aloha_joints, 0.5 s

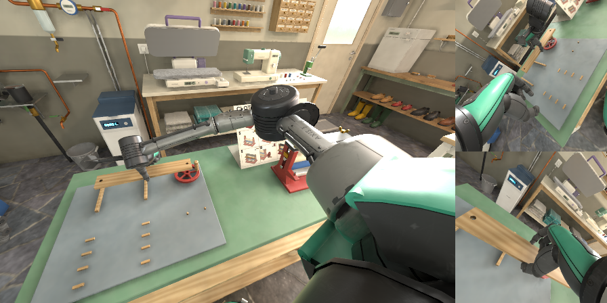R joints 96 27 -108 93 44 -71 97, 591 -75 137, 12 -2 -99, 96 -27 12, 30, tips 15 15 124, 15 76 125, 6 44 64, -10 42 57, -22 41 51. L joints 107 80 -98 128 90 -55 6, 420 199 251, -1 0 -100, -73 68 1, 14, tips 15 -27 124, 15 -68 125, 7 -43 74, -10 -41 66, -22 -39 59. Torso joints 281. Base. Head -36 35. Camera 109 -52 567, 61 -48 -63, -59 -81 5
[1.869, 1.398, -1.710, 2.237, 1.579, -0.967, 0.106, 0.14, 0.015, -0.027, 0.124, 0.015, -0.068, 0.125, 0.007, -0.043, 0.074, -0.010, -0.041, 0.066, -0.022, -0.039, 0.059, 1.670, 0.476, -1.879, 1.621, 0.761, -1.242, 1.685, 0.31, 0.015, 0.015, 0.124, 0.015, 0.076, 0.125, 0.006, 0.044, 0.064, -0.010, 0.042, 0.057, -0.022, 0.041, 0.051, 0.281, 0.000, 0.000, 0.000, -0.628, 0.612]

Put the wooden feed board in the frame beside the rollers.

[1.860, 1.397, -1.718, 2.236, 1.569, -0.957, 0.106, 0.15, 0.015, -0.027, 0.124, 0.015, -0.067, 0.125, 0.006, -0.043, 0.074, -0.010, -0.041, 0.066, -0.021, -0.039, 0.059, 1.788, 0.928, -1.882, 1.913, 0.783, -1.190, 1.509, 0.15, 0.017, 0.042, 0.118, 0.018, 0.050, 0.118, 0.006, 0.045, 0.063, -0.010, 0.043, 0.056, -0.022, 0.041, 0.050, 0.286, 0.000, 0.000, 0.000, -0.627, 0.612]
